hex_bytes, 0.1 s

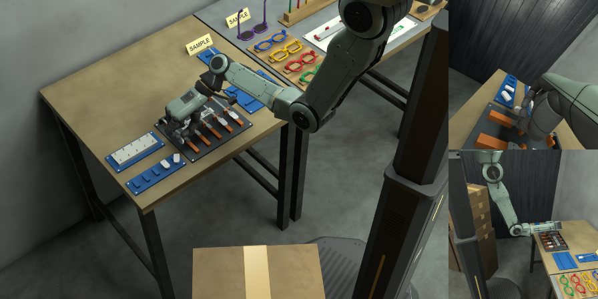R -199 1288 1182, -23 96 -18, -83 -29 -48, 0, tips 22 47 129, 25 66 131, 8 54 75, -14 52 67. Base. Camera 1324, -3 75 66, 100 5 0

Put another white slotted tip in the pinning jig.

7DF8D38667898187B4FEC800800800800800800800800800800800800800800800
